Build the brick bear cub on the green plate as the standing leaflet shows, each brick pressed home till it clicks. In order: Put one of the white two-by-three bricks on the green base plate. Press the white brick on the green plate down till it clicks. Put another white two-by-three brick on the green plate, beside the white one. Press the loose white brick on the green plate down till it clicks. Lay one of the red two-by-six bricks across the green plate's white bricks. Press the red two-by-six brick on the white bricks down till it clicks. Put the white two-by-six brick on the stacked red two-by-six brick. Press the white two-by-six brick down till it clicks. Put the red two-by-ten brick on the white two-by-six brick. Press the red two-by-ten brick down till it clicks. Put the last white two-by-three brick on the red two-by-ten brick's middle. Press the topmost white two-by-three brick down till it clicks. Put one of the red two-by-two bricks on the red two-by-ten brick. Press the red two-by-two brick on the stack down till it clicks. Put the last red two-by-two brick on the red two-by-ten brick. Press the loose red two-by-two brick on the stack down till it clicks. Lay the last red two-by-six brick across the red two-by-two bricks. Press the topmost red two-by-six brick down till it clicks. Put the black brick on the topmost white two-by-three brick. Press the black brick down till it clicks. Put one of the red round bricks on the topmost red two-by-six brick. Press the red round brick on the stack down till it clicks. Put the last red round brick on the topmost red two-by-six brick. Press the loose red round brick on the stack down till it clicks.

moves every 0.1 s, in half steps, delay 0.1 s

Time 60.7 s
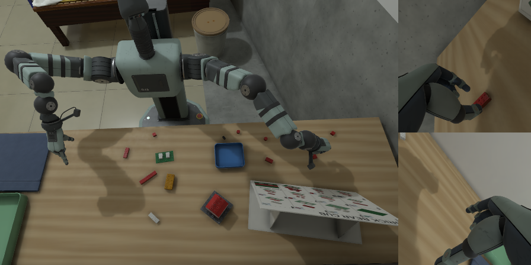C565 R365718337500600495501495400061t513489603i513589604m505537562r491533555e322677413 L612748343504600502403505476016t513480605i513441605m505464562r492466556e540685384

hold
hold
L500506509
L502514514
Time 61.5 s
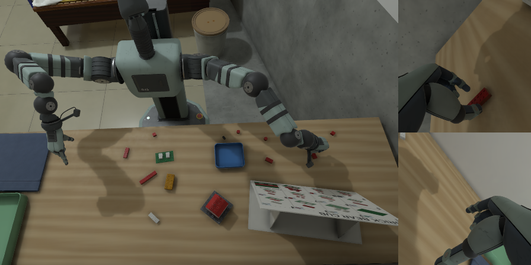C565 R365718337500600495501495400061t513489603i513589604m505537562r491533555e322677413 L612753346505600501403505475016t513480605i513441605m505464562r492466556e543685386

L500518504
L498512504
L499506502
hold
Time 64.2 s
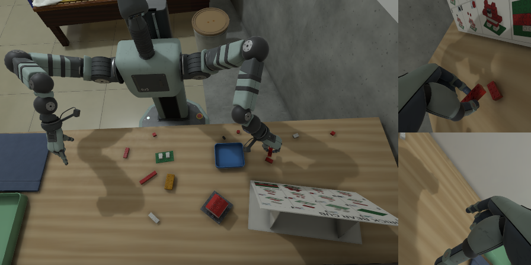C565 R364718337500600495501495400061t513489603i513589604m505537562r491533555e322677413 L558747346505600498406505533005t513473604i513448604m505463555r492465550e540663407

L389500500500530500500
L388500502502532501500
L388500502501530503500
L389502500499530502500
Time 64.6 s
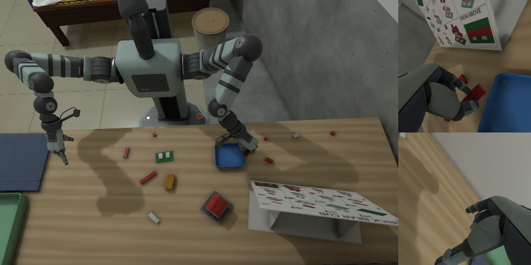C565 R364718337500600495501495400061t513489603i513589604m505537562r491533555e322677413 L534747346505600497415506553005t512473604i513448604m505463555r492465550e532658403

L387502499499530502500
L389500500502530501500e447482472
L389500500502530501500
L391500501499530502500
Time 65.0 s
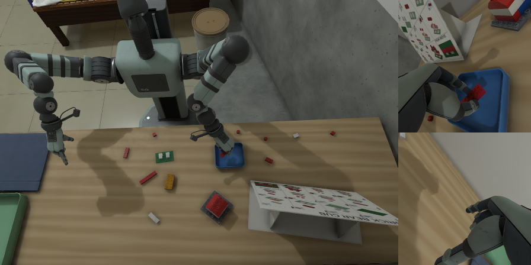C565 R364718337500600495501495400061t513489603i513589604m505537562r491533555e322677413 L510747345504600496429505570005t512473604i513448604m505463555r492465550e520653398

L390500502499532502500
L388500502499532502500
L388500502502530501500
L389500500502530501500e436498480
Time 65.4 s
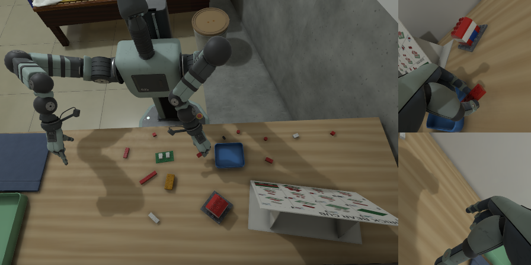C565 R364718337500600495501495400061t513489603i513589604m505537562r491533555e322677413 L487747345503600495447505585005t512473604i513448604m505463555r492465550e504650394

L391500501499530502500e440502482
L393500501499530502500
L395502501500530500500
L406504501500530500500
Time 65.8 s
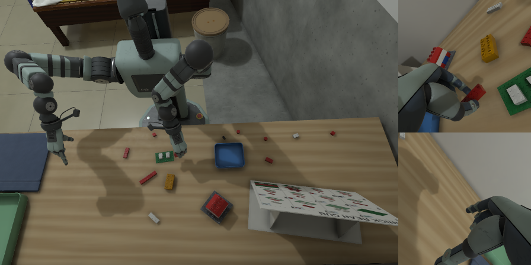C565 R364718337500600495501495400061t513489603i513589604m505537562r491533555e322677413 L463747345502600495467506594005t512473604i513448604m505463555r492465550e490651391

L423508503501528503500
L453512502501524503500
L478514500499520502500
L493508501
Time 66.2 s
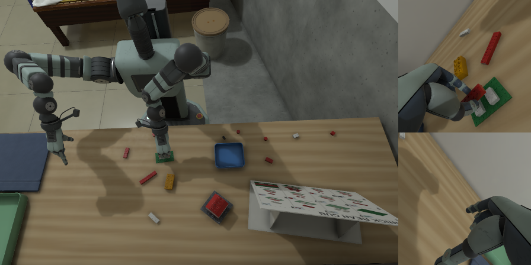C565 R364718337500600495501495400061t513489603i513589604m505537562r491533555e322677413 L452749345501600495483505598005t512473604i513448604m505463555r492465550e486652389

L499502502500504500500
hold
hold
R502498501
hold
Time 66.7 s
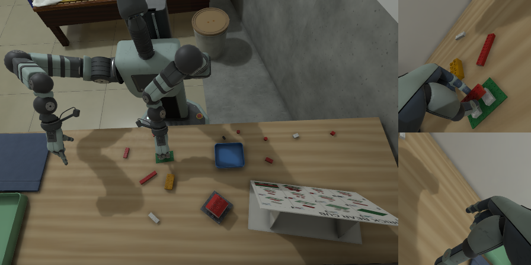C565 R364718337500600495501495400061t513489603i513589604m505537562r491533555e322677413 L451750344500600495486505599005t512473604i513448604m505463555r492465550e486653388

L504500502
L505500503
hold
hold
L502498501
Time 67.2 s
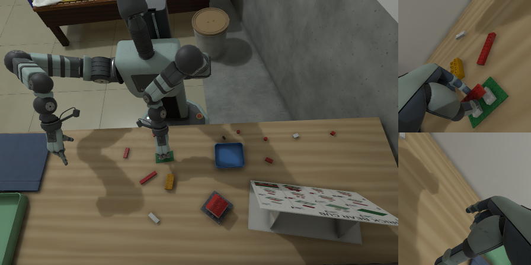C565 R364718337500600495501495400061t513489603i513589604m505537562r491533555e322677413 L451750344500600495486505599005t512473604i513448604m505463555r492465550e486653388

hold
L501502503
L499508502
L499510502
L501506503
L501504503
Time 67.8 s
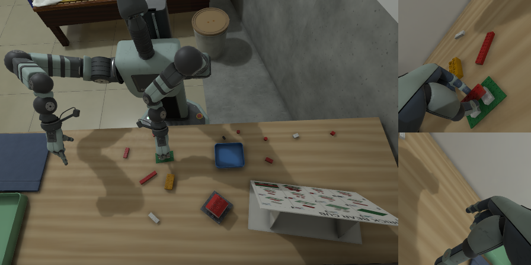C565 R364718337500600495501495400061t513489603i513589604m505537562r491533555e322677413 L451751344501600495486505599005t512473604i513448604m505463555r492465550e485653388

L501504503
hold
hold
hold
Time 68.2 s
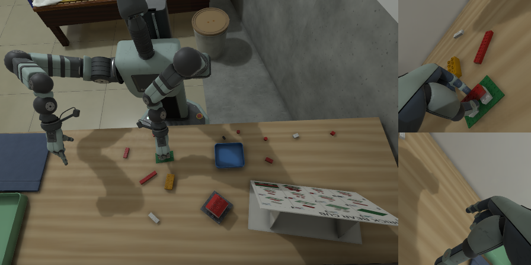C565 R364718337500600495501495400061t513489603i513589604m505537562r491533555e322677413 L451752345501600495486505599005t512473604i513448604m505463555r492465550e484654387

L503500504
L503502504500498500500
hold
hold
L502498501
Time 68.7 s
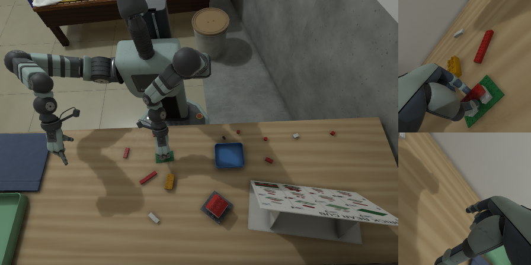C565 R364718337500600495501495400061t513489603i513589604m505537562r491533555e322677413 L451752345501600495485505599005t513473603i513448604m505463555r492465550e484654387

L502494501
hold
L500498500
L502502501
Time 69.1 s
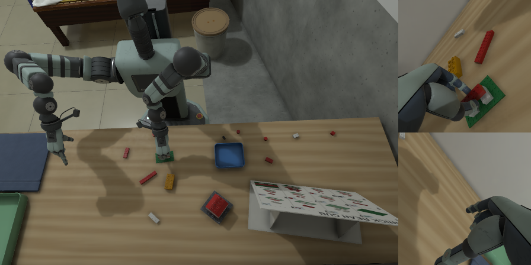C565 R364718337500600495501495400061t513489603i513589604m505537562r491533555e322677413 L451752345501600495485505599005t512473603i513448604m505463555r492465550e484653387

L502504501
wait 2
Lt500498500
L501498503t500499500i500501500
Lt500501500i500499500
hold
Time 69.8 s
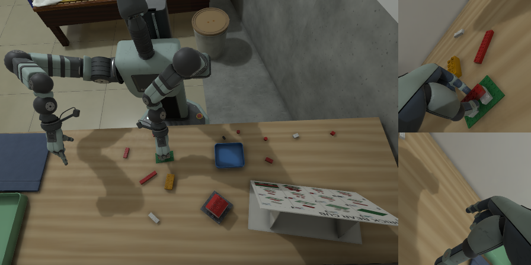C565 R364718337500600495501495400061t513489603i513589604m505537562r491533555e322677413 L451752345501600495485505599006t512473604i513447605m505463555r492465550e484654387

L504494502t500501500i500499500
L502490501t500501500i500499500
L504484495506500505500t500503500i500497500
L507484486511502510500t500507500i500493500m500500502r500500502
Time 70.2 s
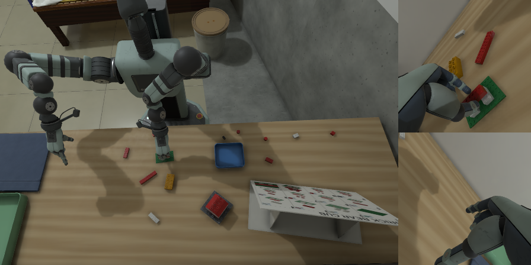C565 R364718337500600495501495400061t513489603i513589604m505537562r491533555e322677413 L451751344500600497485503599008t512475604i513445605m505463555r492465550e487653388

L510490469512502512500t501508501r500501503
L511498463511500510500i500495501m500500505r500501504
L508500475t500504501r500501503
Lt500502500i500498500m500501504r500500502e511510490
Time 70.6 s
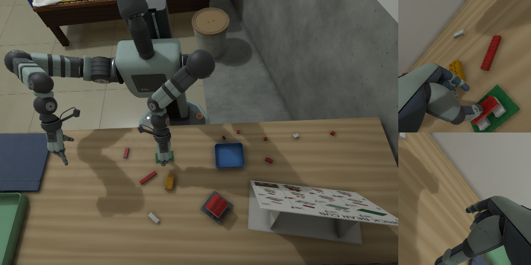C565 R364718337500600495501495400061t513489603i513589604m505537562r491533555e322677413 L453750338493600504486495599019t513482604i513439605m505463559r492466553e495655386

Li500499500
Lr500500501
L502500501m500500501
L502502501
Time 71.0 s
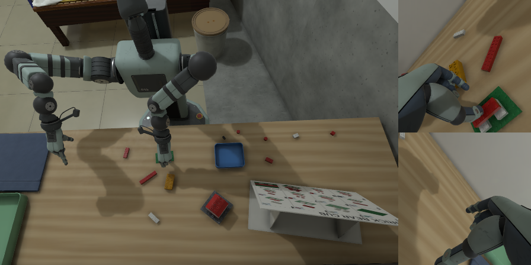C565 R364718337500600495501495400061t513489603i513589604m505537562r491533555e322677413 L452750338493600504486495599020t513483604i513437605m505464562r492466555e496656384

L501506503499500502500
L503512504
L505518504
L505526507
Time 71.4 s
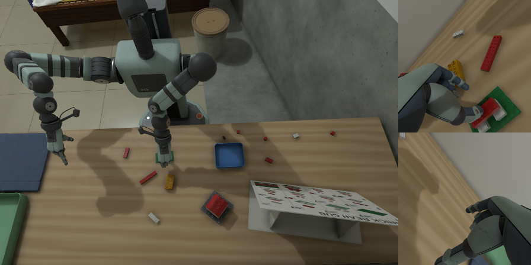C565 R364718337500600495501495400061t513489603i513589604m505537562r491533555e322677413 L452751338492600503486496599020t513483604i513437605m505464562r492466555e496656384

L507532508498500499500
L507530508487498496500t500502501
L507528508476498495500
L506528505480500495500t499503502
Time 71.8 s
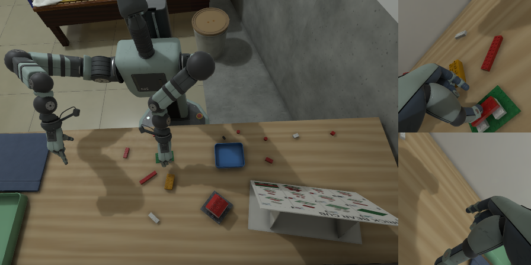C565 R364718338500600495501495400061t513489603i513589604m505537562r491533555e322677412 L453751339493600497485502599019t514482603i513437605m505464562r492466555e495656384

L505530503490500497500
hold
Lt499505502
Lt498505502
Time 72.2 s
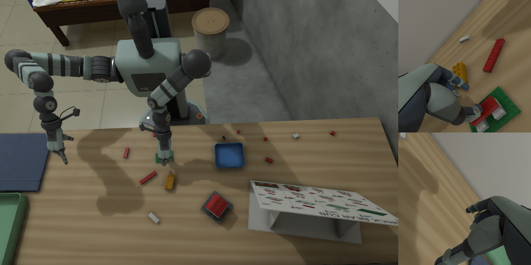C565 R364718338500600495501495400061t513489603i513589604m505537562r491533555e322677412 L452750339493599491485508599018t513481604i513437605m505464562r492466555e492655385

L505522498t498506502
L504514497
L502506496t498507502
L501500498
L500494500
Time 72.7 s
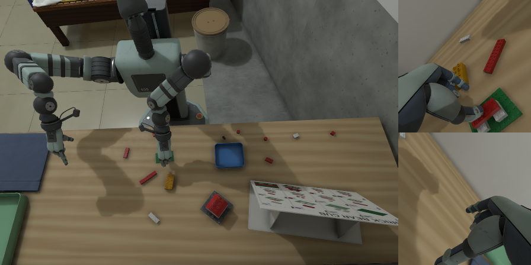C565 R364718337500600495501495400061t513489603i513589604m505537562r491533555e322677412 L452750338494599491485508599021t513484605i513437605m505464562r492466555e492655385

L502490501t499498500i499501500
L500484491498506499500t501493499i500501500
L499482475498512499500t501488497i500506499m500500499r500500499
L495490446501522498500t501496499i500503500m499500500r500500501
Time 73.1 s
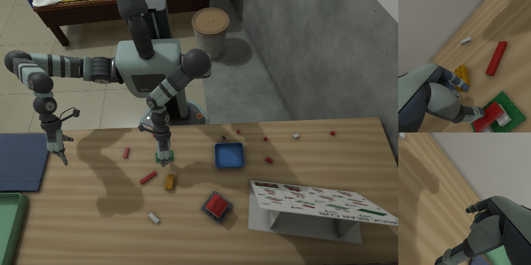C565 R364718337500600495501495400061t513489603i513589604m505537562r491533555e322677413 L452748337494599491487509599021t512484606i512438605m505464562r492466555e492654386

L492496421502532496500m500500501
L491500404502540496500m500500501r500500501
L491500400502544496500
L491500400501544498500
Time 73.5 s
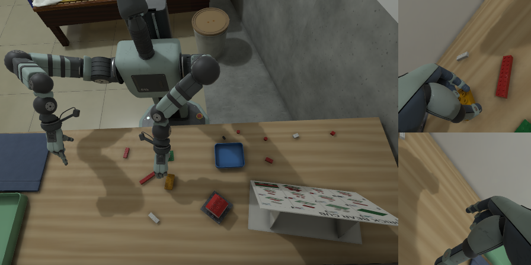C565 R364718337500600495501495400061t513489603i513589604m505537562r491533555e322677413 L450747319495600494512507599015t513480605i513440605m505464563r492466556e501662379

L489500399499544497500
L489500399499544497500
L489500404500542496500
L490502415499538497500
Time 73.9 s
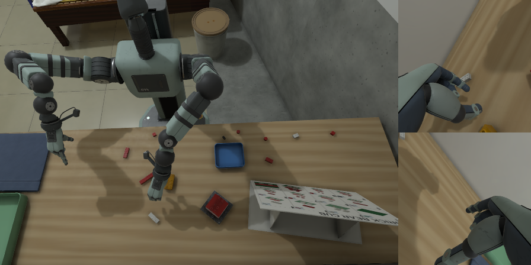C565 R364718337500600495501495400061t513489603i513589604m505537562r491533555e322677413 L448747297495600496543506590016t513480605i513440605m505464563r492466556e499672370

L492502429498532499500
L494504448498524499500
L497506465498518499500
L499504484498510499500
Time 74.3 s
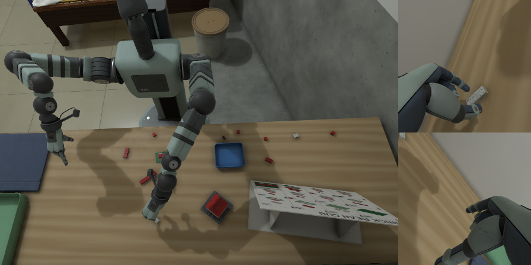C565 R364718337500600495501495400061t513489603i513589604m505537562r491533555e322677413 L446748284496600497561505579016t513480605i513440605m505464563r492466556e494680365

L502500496
L502498501
hold
hold
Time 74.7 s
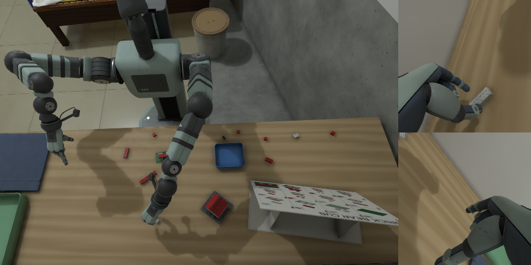C565 R364718337500600495501495400061t513489603i513589604m505537562r491533555e322677413 L446749281497600496564505576016t513480605i513440605m505464563r492466556e493683364

L499510497
L496520494500502500500
L499526493
L500526496
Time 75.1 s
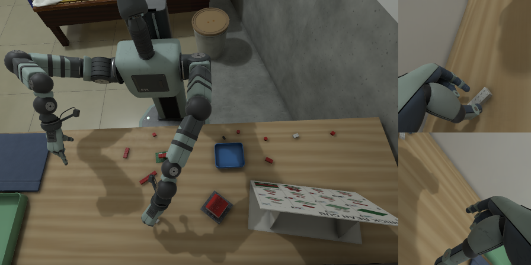C565 R364718337500600495501495400061t513489603i513589604m505537562r491533555e322677413 L445752280497600497565505576016t513480605i513440605m505464563r492466556e491687362

L500522500
L501514503
L503508504
hold
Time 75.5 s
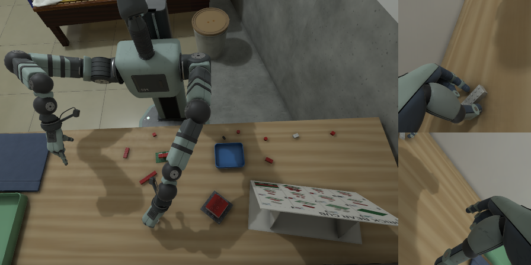C565 R364718337500600495501495400061t513489603i513589604m505537562r491533555e322677413 L445756279497600496565505576015t513480605i513440605m505464563r492466556e491689362

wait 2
L503500504t500498500i500503500
L503498504t500495499i500504499m500500499r500500499
Lt500494499i500506499m500500497r500500497
Lt500494499i501505499
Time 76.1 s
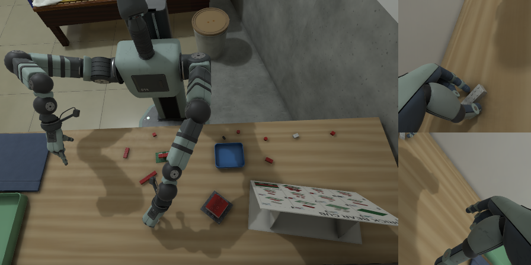C565 R364718337500600495501495400061t513489603i513589604m505537562r491533555e322677413 L445756279497600497565505576011t513477604i513443605m505464562r492466555e491688362

Lm500500497
Lt500502501i500498501m500500502r500500502
Lt500500501i500501501
Lt500499500i500501500
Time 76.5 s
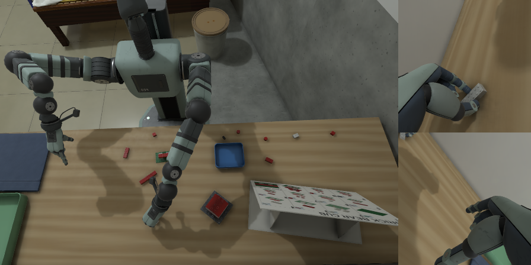C565 R364718337500600495501495400061t513489603i513589604m505537562r491533555e322677413 L445756279497600496565505576006t513474604i513446605m505464559r492466553e491688362

Lt500494499i500506499m500499499r500500498
L503498504t500499500i500501500m500500501r500500501
Lm500500501
Lt500496499i500504499m500500499r500500499
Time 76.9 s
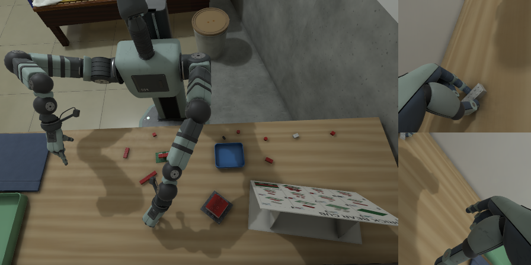C565 R364718337500600495501495400061t513489603i513589604m505537562r491533555e322677413 L445755280497600496565505576006t513473604i513447605m505464562r492466555e491688362

Lm500500497
L502496501t500494499i500506499
L501484503i501505499m500500497r500500498
L499470506500498500500m500500497r500500498
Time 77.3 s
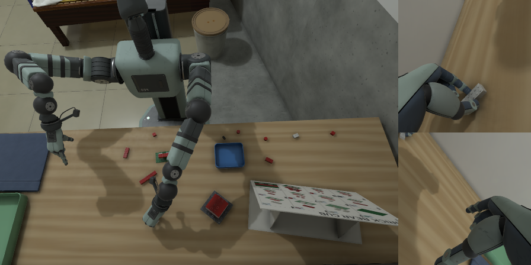C565 R364718337500600495501495400061t513489603i513589604m505537562r491533555e322677413 L445755279497600497565505576004t513472604i513448605m505464559r492466553e491688362

L494462526500484500500i501505498r500500498
L487464545498468499500m500500498r500500498
L480474559498458499500e501448525
L478486565500454500500e491458522
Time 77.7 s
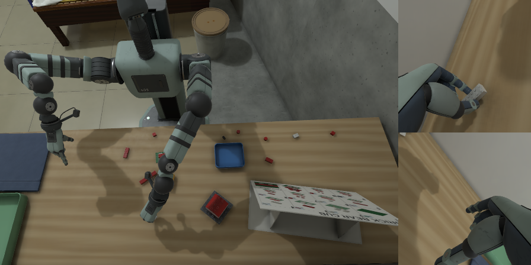C565 R364718337500600495501495400061t513489603i513589604m505537562r491533555e322677413 L444749284497600496556505583004t512472605i513448605m506464557r492466551e492680365

L478492565500454500500t501494498r500499499
L478492565500454500500
L479492563500454500500
L479492561500456500500
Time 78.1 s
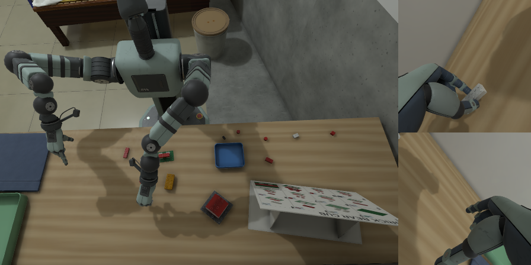C565 R364718337500600495501495400061t513489603i513589604m505537562r491533555e322677413 L438747297499600495525505597004t513472604i513448605m506463556r492465550e488671370

L482492556500460500500
L485494546500466500500
L489496537500474500500
L493496528500482500500
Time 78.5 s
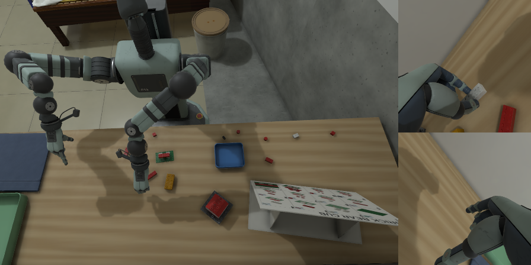C565 R364718337500600495501495400061t513489603i513589604m505537562r491533555e322677413 L434745310501600495493505600004t513472604i513448605m506463556r492465550e477666375

L497496516500490500500
hold
hold
hold
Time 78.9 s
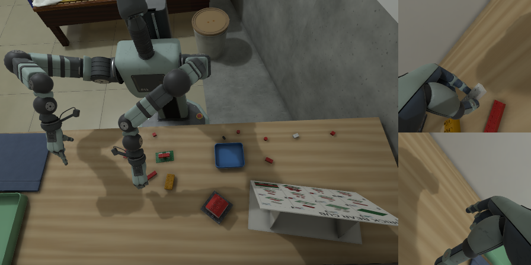C565 R364718337500600495501495400061t513489603i513589604m505537562r491533555e322677413 L433745312501600495487506599004t513472604i513448605m506463556r492465550e475666376

B497502500
B487508500
L503498504 B473516501
L506494510499500502500 B461523502
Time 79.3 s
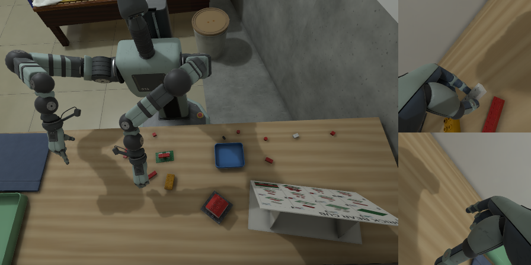C565 R367719341500600496501496400061t513489603i513589604m505537562r491533555e325677418 L435746316501600495487505599004t513472604i513448605m506463556r492465550e479666382

B454528502
B452529501
B456527501
B464521502
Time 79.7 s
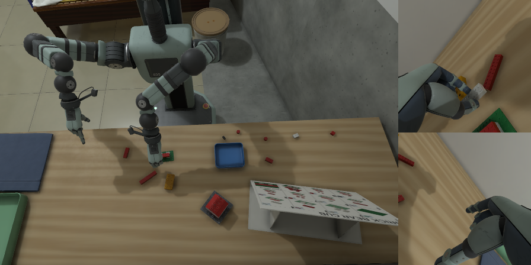C565 R379718360500600495502495400061t513489603i513589604m505537562r491533555e334677433 L447744336500600495486505599004t513472604i513448605m506463556r492465550e488666397

B477514501
B490506500
hold
hold
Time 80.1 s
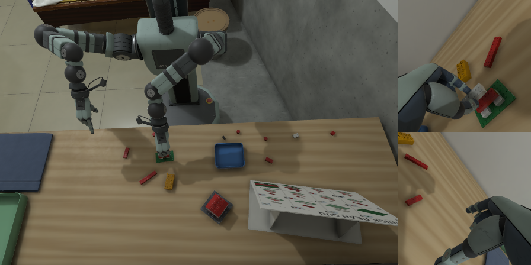C565 R384718369500600495502495400061t513489603i513589604m505537562r491533555e340677443 L452745344500600495486505599004t513472604i513448605m506463556r492465550e494666408

L500498500
hold
hold
hold
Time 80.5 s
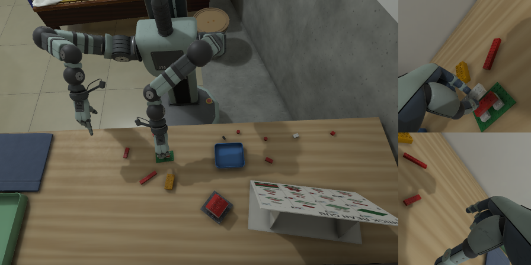C565 R383718368500600495502495400061t513489603i513589604m505537562r491533555e340677443 L452745343501600495486505599004t513472604i513448605m506463556r492465550e494666408

hold
hold
hold
L502506505
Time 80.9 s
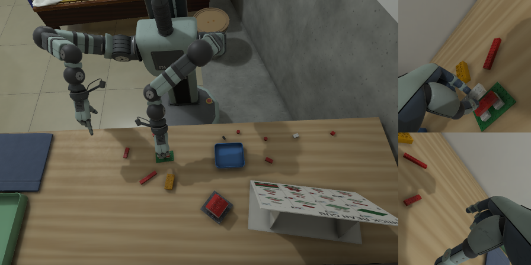C565 R383718368500600495502495400061t513489603i513589604m505537562r491533555e340677443 L452745343501600495486505599004t513472604i513448605m506463556r492465550e494666408

L501514507
L501518507500498500500
L501518507
L500512504
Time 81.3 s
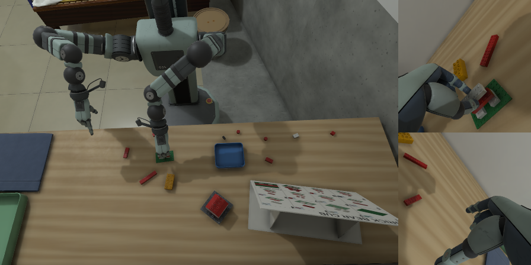C565 R383718368500600495502495400061t513489603i513589604m505537562r491533555e340677443 L452748345501600495485505599004t513472604i513448605m506463556r492465550e493667407

L501506503
L501504503
L503504504
hold
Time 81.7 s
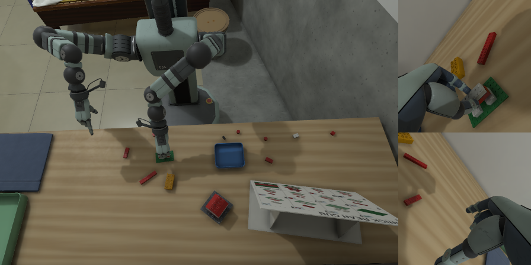C565 R383718368500600495502495400061t513489603i513589604m505537562r491533555e340677443 L452750345501600495485505599004t513472604i513447605m506463556r492465550e493668406

hold
Lt500498499i500503499
L502498501t500501500i500501500
Li500499500
L502496501
L501492503t500501500i500499500
L502488501i500498500
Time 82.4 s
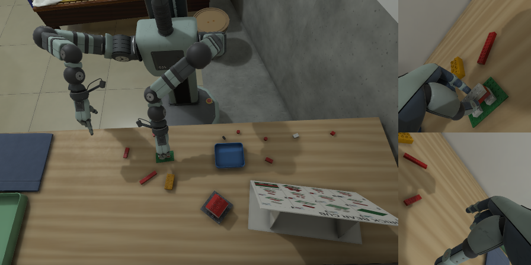C565 R383718368500600495502495400061t513489603i513589604m505537562r491533555e340677443 L452749345501600495485505599006t513473604i513446605m506463556r492465550e493668406

L503486495506500505500t500505500i500495500
L505484485511500510500t500510500i500491500m500500502r500501503
L509492471512500512500i500493500m500500505r500501504
L511498463511500510500r500501504
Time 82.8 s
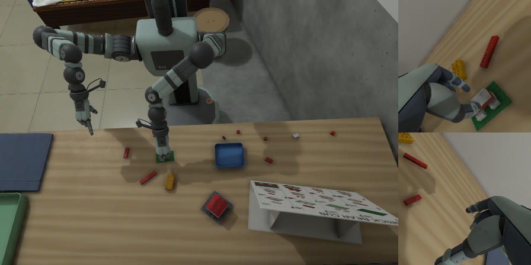C565 R383718368500600495502495400061t513489603i513589604m505537562r491533555e340677443 L452747342496600500485499599016t513480604i513440605m506464557r492466551e495668406

L506500474506502505500m500500504r500500503
hold
hold
hold
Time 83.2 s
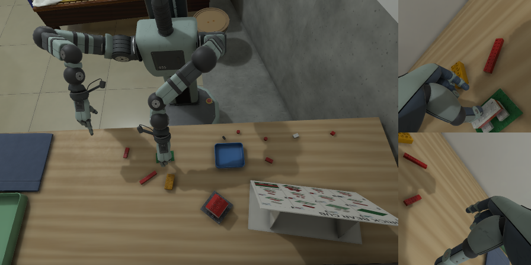C565 R383718368500600495502495400061t513489603i513589604m505537562r491533555e340677443 L453747338493600504486495599021t512484604i513437605m506464562r492466555e497670404

hold
hold
L504502502
L504506502499500502500
L505516503
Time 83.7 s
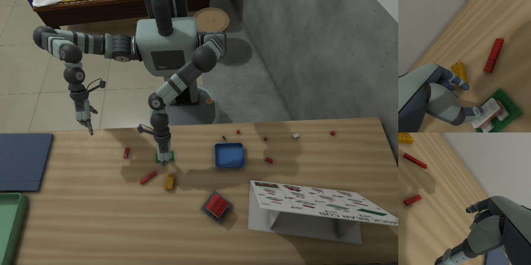C565 R383718368500600495502495400061t513489603i513589604m505537562r491533555e340677443 L453747338493600504486495599021t512484604i513437605m506464562r492466555e497670404

L505524504
L505532509
L505542509499500497500
L505542507487498496500
